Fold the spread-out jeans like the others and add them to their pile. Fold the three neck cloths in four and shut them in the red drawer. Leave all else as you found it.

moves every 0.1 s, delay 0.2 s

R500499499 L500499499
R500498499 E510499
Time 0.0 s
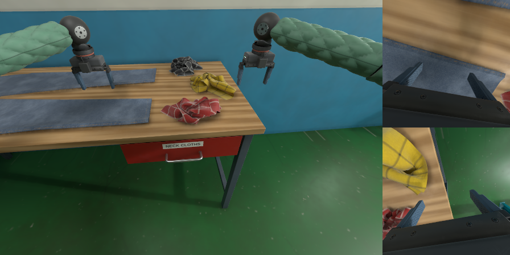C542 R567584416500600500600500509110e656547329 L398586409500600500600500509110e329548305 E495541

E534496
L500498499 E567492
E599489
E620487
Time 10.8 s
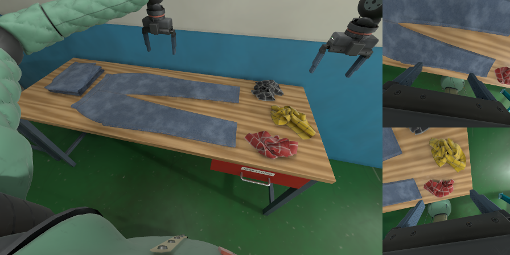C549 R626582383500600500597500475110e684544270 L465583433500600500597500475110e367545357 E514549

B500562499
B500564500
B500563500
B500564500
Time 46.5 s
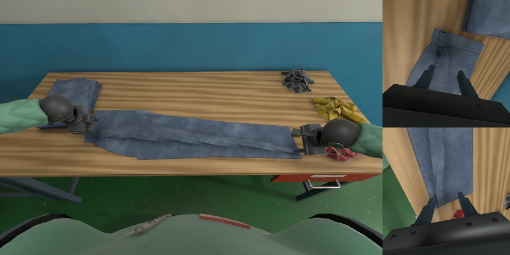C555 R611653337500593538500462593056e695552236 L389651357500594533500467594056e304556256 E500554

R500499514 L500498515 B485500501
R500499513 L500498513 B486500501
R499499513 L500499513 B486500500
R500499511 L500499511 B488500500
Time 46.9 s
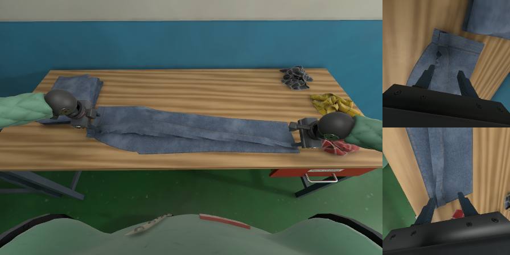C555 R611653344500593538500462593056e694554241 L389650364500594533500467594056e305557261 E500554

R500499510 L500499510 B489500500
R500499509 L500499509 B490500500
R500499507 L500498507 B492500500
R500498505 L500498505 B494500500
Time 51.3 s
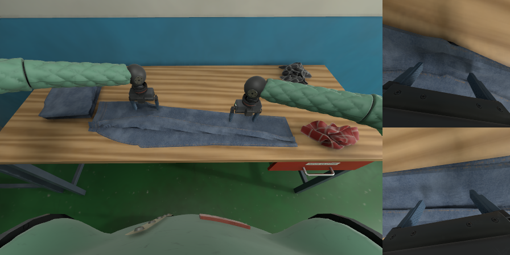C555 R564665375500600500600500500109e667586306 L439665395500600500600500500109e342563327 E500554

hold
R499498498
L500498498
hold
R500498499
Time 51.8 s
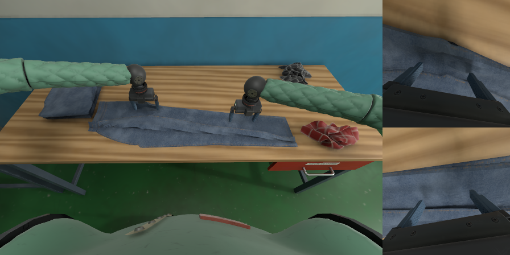C555 R564665376500600500600500500109e666587306 L439665396500600500600500500109e342563327 E500554

hold
hold
R500507499 L499507499
R500515499 L499514499
R500514499 L500515499
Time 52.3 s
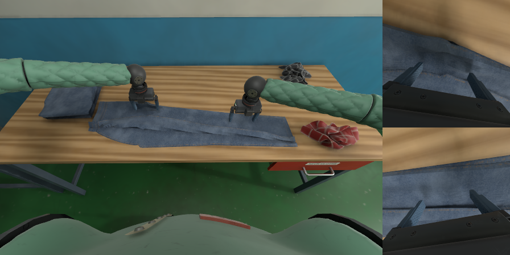C555 R564665376500600500600500500109e667587306 L439665395500600500600500500109e342563327 E500554

R500509499 L500510499
R499506497 L500506497
R499504497 L500503497
hold
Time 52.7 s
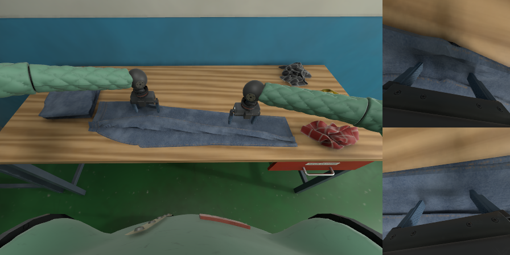C555 R564671375500600500600500500109e666589306 L439671395500600500600500500109e343567327 E500554

L499499498
hold
hold
hold
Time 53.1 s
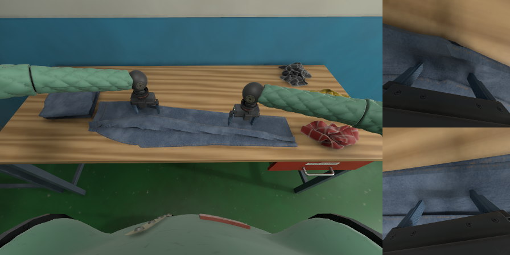C555 R564672375500600500600500500109e666590306 L439672395500600500600500500109e343567327 E500554

R500499496 L500499496
R500499492 L500499492
R500499489 L500499487
R500499487 L500499484
R500499486 L500499483500501500500e499500499
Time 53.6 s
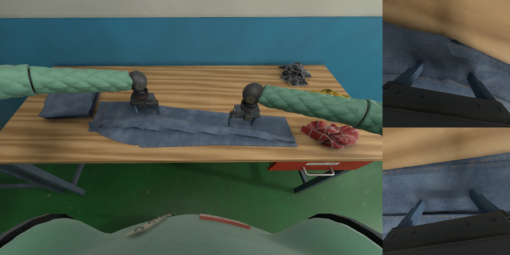C555 R564672374500600500600500500109e666590305 L439672393500600500600500500109e342567327 E500554

R500499485 L499499483
R500499485 L499499483
R500499486e501499499 L500500483
R499499486e501498500 L500500483
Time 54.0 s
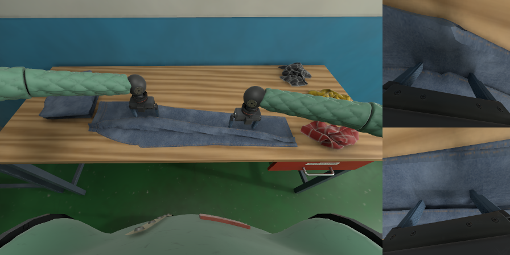C555 R564672368500600500600500500109e668590302 L439672387500600500600500499109e340567325 E500554

R499499486 L500499483
R500499488 L500499486
R500499491 L499499490
hold
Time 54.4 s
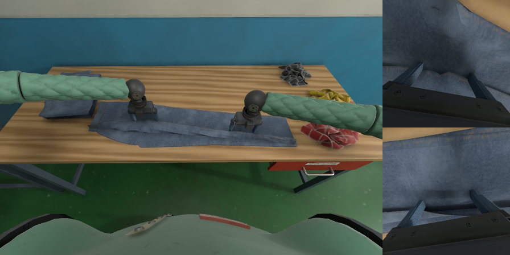C555 R563672363500600500600500500109e670588300 L439672380500600500600500499109e338567322 E500554

L500499498
hold
R500499499
hold
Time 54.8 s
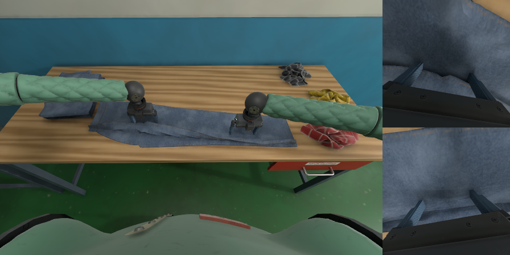C555 R564672361500600500600500500109e670589300 L439672378500600500600500499109e337567321 E500554

hold
hold
hold
hold
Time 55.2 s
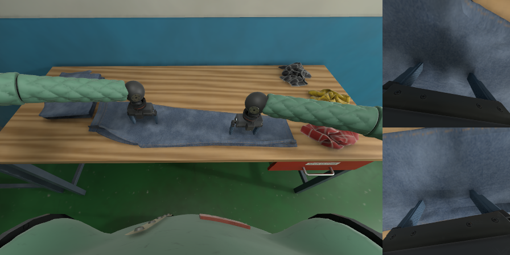C555 R564672361500600500600500500109e670588300 L439672378500600500600500499109e337567321 E500554

hold
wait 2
R504495499 L496496499
R509491499 L492492499
R515489499 L484489500
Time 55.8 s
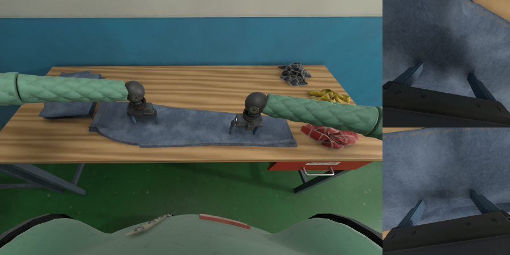C555 R564672361500600500600500500109e670588300 L438672378500600500600500499109e337567321 E500554

R521490499 L477489501e490491490
R528492499 L466492502
R531496499 L459496503
R534498499 L452498503
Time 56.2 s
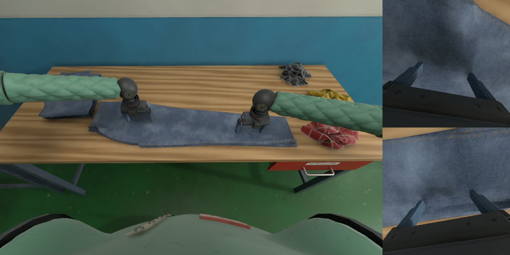C555 R572668361500600500600500500109e674585295 L430668378500600500600500499109e333564316 E500554

R537498499 L448499503e482496474
R536498499 L449499503e485494477
R535499499 L453499502e487495479
R533502499 L459501500e490497483
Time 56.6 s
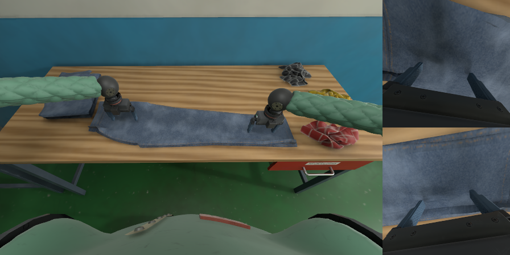C555 R587667361500600500600500500109e681579285 L409668380500600500600500499109e324562304 E500554

R531505498 L465504499
R525506496 L475506497
R519507494 L482506495
R511505489 L490505490
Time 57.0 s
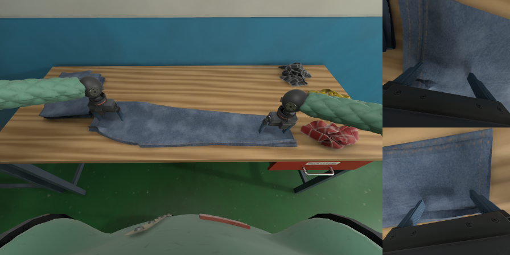C555 R601669361500600500600500500109e685575276 L392669381500600500600500499109e318560294 E500554

R503502485 L497502485
R500500480 L499500481
R500500478 L500499479
R499499478 L500499478
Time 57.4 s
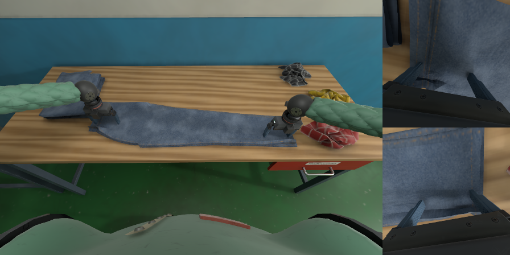C555 R605671356500600500600500500109e687573271 L389671376500600500600500499109e315560289 E500554

R500499478 L500500479
R500499477 L500500481
R500499479 L500499482
R500498484 L500498484e498496496
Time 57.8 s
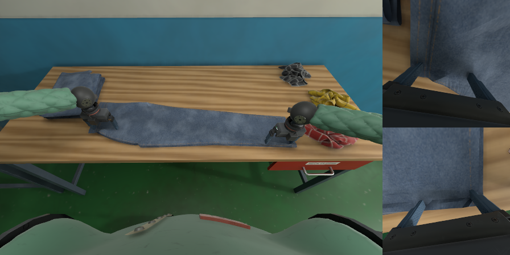C555 R605671346500600500600500500109e689571265 L389671368500600500600500499109e313561284 E500554

R501495489 L502495486e499496498
R506484493 L504484489
R511473496 L508473491
R511470497 L508470493
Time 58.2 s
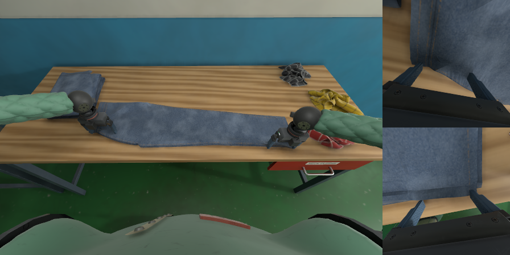C555 R605670340500600500600500500109e691569261 L389670361500600500600500499109e311559279 E500554

R509474498 L507475495
R506485500 L504485498
R502495500
hold
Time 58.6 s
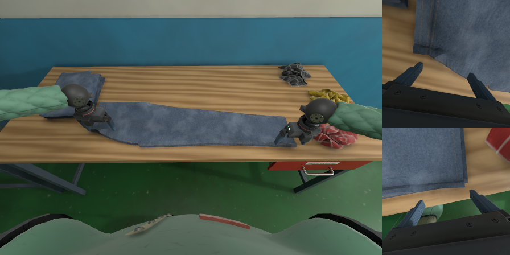C555 R609660340500600500600500500109e692563255 L392660359500600500600500499109e309557276 E500554

hold
R499497500500497501500 L498497498500497500500
R499495501501493502494 L496494499500494500496
R500493503501488502500 L493492500500491500500
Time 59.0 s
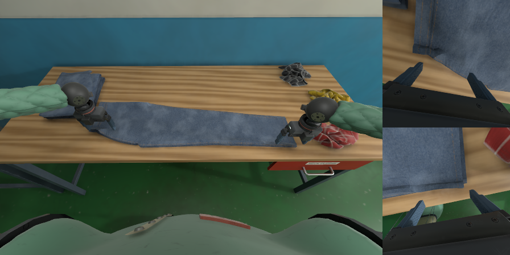C555 R610659340500600500600500501109e693562254 L392659359500600500600500500109e309557276 E500554

R501492505501485503490 L492492501500489500495
R501493507501483503500 L492491501500488500500
R501494507502483503495 L492490501500487500496
R500494507502484503500 L491491501500487500500
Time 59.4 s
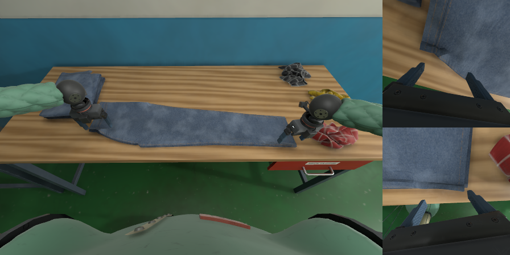C555 R610656342496600501598504520099e693561253 L389656360500600500599500514101e309556274 E500554

R501495506501484503496 L491491501500488500496
R501496506501483503500 L492490501500488500500
R501496507501483504495e499499507 L492490502501488500497
R502497507501484503500 L492491502501488500500
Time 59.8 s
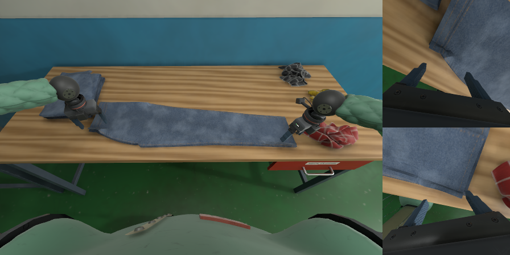C555 R610654345491600501589508544090e693561253 L386652361500600500594500533093e308556270 E500554

R502498507502484503497 L492491502500487500497
R502499507503484505500 L492491501500487501500
R503499508505485506497 L491490502501487503497
R503500509505485506500 L492489502502487504500
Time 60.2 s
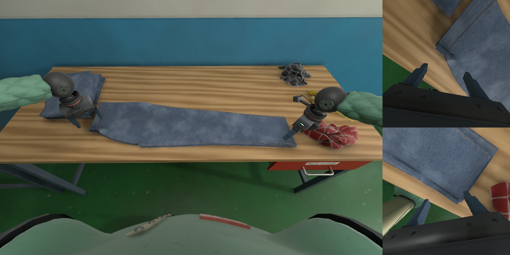C555 R611654349486599500575511565082e693560254 L382649362500600500586500551087e307555268 E500554

R504502509505485506497 L492489502502487503497
R505503509505485506500 L492490502501487503500e501497505
R506503510505485506497 L492490503501487503497e501497505
R505503510505486506500 L492490503501487503500e501498505
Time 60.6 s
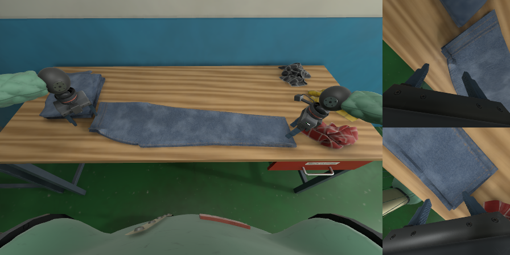C555 R613655353476597503557512581076e693560253 L378645363495600502574503567081e307554266 E500554

R505504510505485506497 L491491502501487503497e501497505
R505505509505485506500 L492490502501488503500
R506505508506485507497 L492490502501487504500
R505505507506485507500 L492491502501487504500
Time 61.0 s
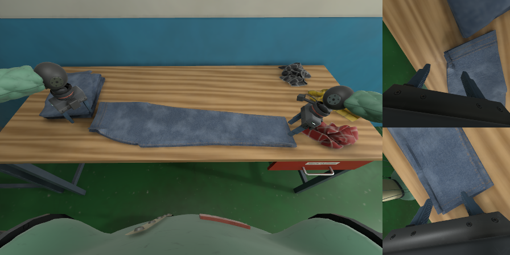C555 R615657358466594503536510593070e693560253 L375641365490599502559505580075e306553266 E500554

R505505506505485506497 L492492502501487503495
R504506505505486505500 L492492503502487503500
R503506505505487505500 L491493503502486503500
R502508504503491504500 L491493503502486504500
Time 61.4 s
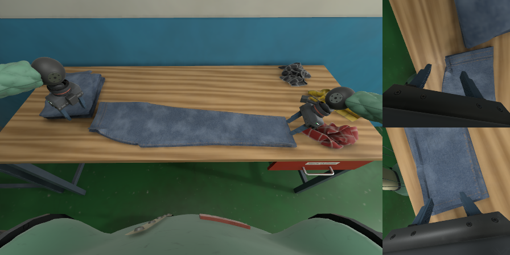C555 R617660361457590502513504599064e692562255 L371637366485599501542506591070e307552267 E500554

R502510503501496503500 L490494504503485504500
R502511502501499502500 L490494504504484504500
R502511501501499501500 L491495503504484504500
R501511500501499501500 L493496502503486504500
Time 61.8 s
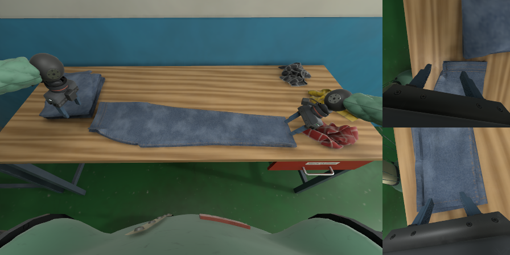C555 R618664363451587500502501600064e692564257 L367635368479598500520504598070e307552267 E500554

R501511500e497505511 L496497501502489503500
R500509500 L498498500502494501500
R499506500 L499498499
R500506498500499500500 L499498498500500500500
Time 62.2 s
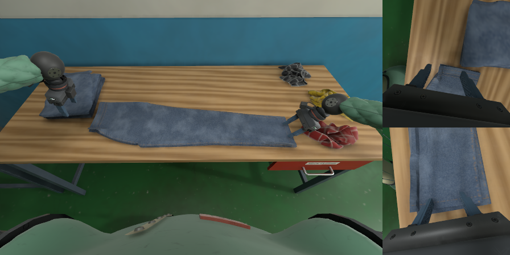C555 R619670364450587500501500600064e691566259 L365634369474597500501500600070e307552269 E500554

R500503499
R500502499500500500500
hold
hold
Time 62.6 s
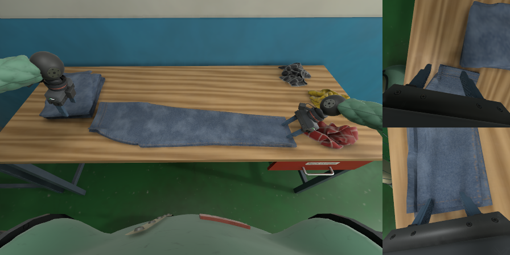C555 R619672364450587500500500600064e691567260 L365634369474597500500500600070e307552268 E500554

R500502499500500500492
hold
hold
hold
R500501498500500500492
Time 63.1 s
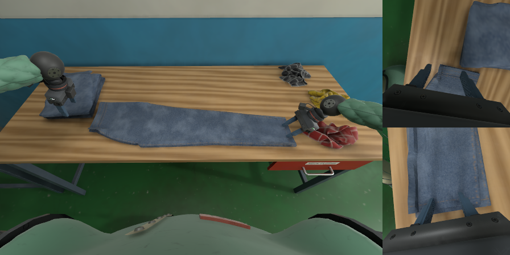C555 R619672364450586500500500600056e691567260 L365634369474597500500500600070e307552269 E500554

hold
R500502499500500499492
hold
R501501498500500500492
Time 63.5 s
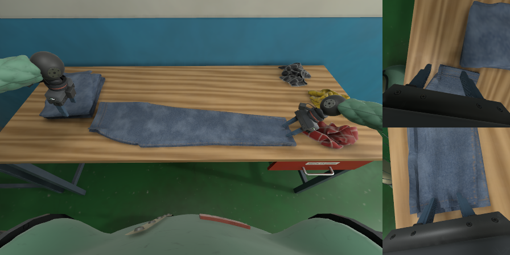C555 R619672364450586500500500600042e691567260 L365634369474597500500500600070e307552269 E500554

hold
hold
hold
R501501499500501499493
hold
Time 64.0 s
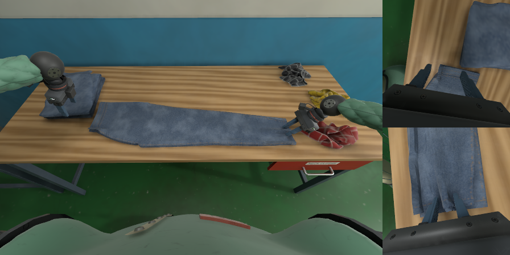C555 R619672364450586500500500600034e691567260 L365634369474597500500500600070e307552269 E500554

hold
hold
R501501499500500500491
hold
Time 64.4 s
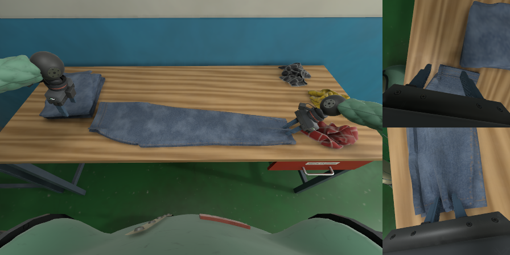C555 R619672364450587500501500600028e691567260 L365634369474597500500500600070e307552269 E500554

hold
hold
R501501498500500499492
hold
hold
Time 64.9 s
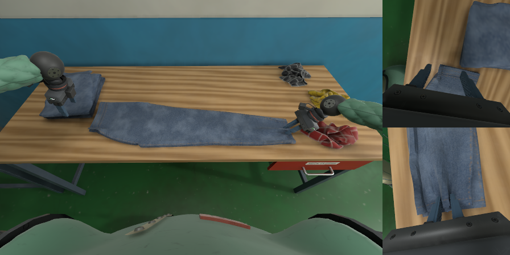C555 R619672364450586500500500600020e691567260 L365634369474597500500500600070e307552269 E500554

hold
R501501499500500500493
R501501499500500500493
R501502499500500500494
